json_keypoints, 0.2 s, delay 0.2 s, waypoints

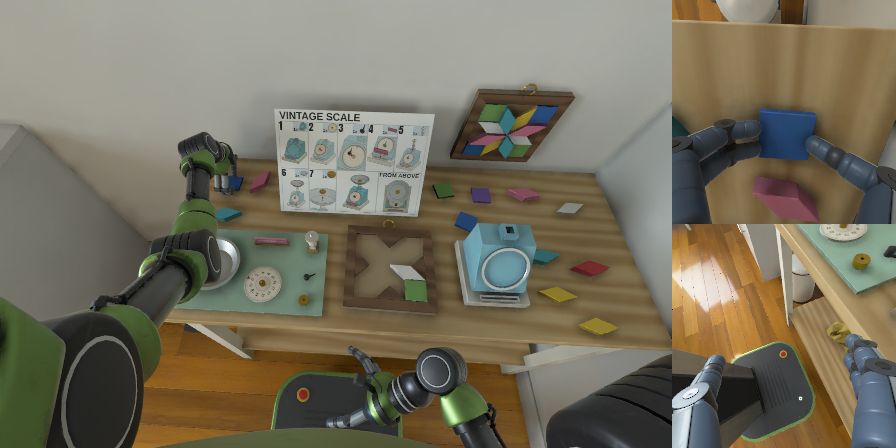R 152 -11 851, 18 64 -75, 95 -30 -2, 126, tips 0 -75 146, 12 74 147, -12 74 147. L 716 390 808, 0 -1 -100, 100 -4 0, 42, tips 0 29 128, 12 -29 130, -12 -30 130. Base. Camera 100 6 1621, 51 4 -86, 7 -100 0
{"right": {"points": [130.7, -87.4, 940.9, 82.6, 10.6, 852.4, 222.1, -32.7, 849.3], "thumb": [0.0, -74.9, 145.6], "index": [11.5, 73.6, 146.7], "middle": [-11.5, 73.6, 146.7]}, "left": {"points": [715.9, 390.4, 928.0, 746.7, 388.3, 808.0, 684.9, 390.8, 808.0], "thumb": [0.0, 29.4, 128.3], "index": [11.5, -29.5, 129.8], "middle": [-11.5, -29.5, 130.1]}, "base": [0.0, 0.0, 0.000]}

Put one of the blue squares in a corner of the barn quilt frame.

{"right": {"points": [129.2, -87.0, 940.8, 82.7, 11.7, 852.3, 221.8, -32.8, 850.1]}, "left": {"points": [716.0, 389.6, 932.3, 739.3, 388.8, 812.2, 692.5, 390.7, 812.3], "thumb": [0.0, 23.4, 126.7], "index": [11.5, -24.3, 129.3], "middle": [-11.5, -25.3, 129.3]}, "base": [0.0, 0.6, 0.001]}
